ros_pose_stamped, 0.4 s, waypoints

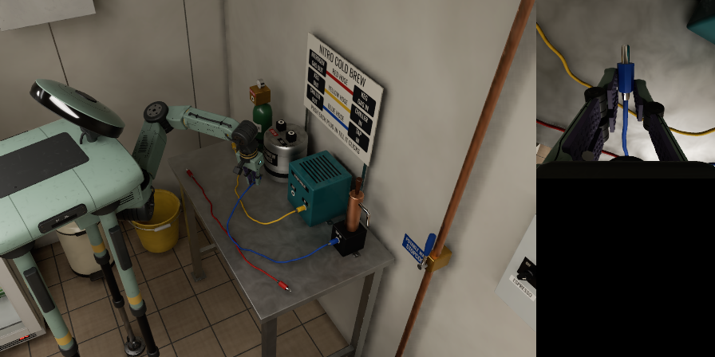R 665 -75 111, 19 5 -98, 25 -97 0, 17. Base. Camera -150 -1153 1328, 47 58 -67, 78 -63 0
pose: {position: {x: 0.6652, y: -0.0747, z: 0.1106}, orientation: {x: -0.987, y: -0.127, z: -0.099, w: 0.013}}
gripper: {position: 0.0168}
base: {forward: 0.0000, left: 0.0000, turn_left: 0.000}

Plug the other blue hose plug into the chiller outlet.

pose: {position: {x: 0.6677, y: -0.1627, z: 0.0914}, orientation: {x: -0.993, y: 0.063, z: -0.103, w: -0.005}}
gripper: {position: 0.0077}
base: {forward: -0.0004, left: 0.0006, turn_left: 0.000}
